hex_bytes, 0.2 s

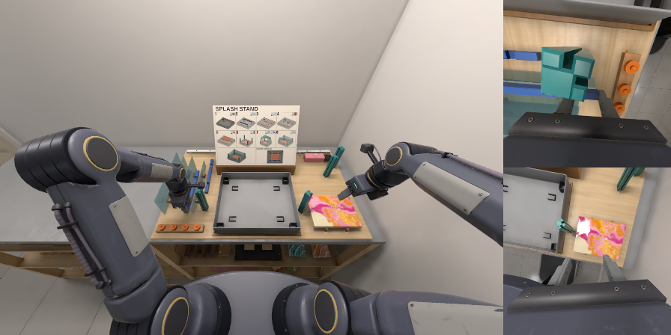R 330 470 316, -7 97 25, 96 0 26, 60. L -285 664 384, -4 100 0, 0 0 -100, 43. Base. Head 0 47. Camera 731, 0 73 68, 100 0 0

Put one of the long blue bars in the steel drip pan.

7FC8007FE8008008007397EA7FB5B9800800800B30800800800800800
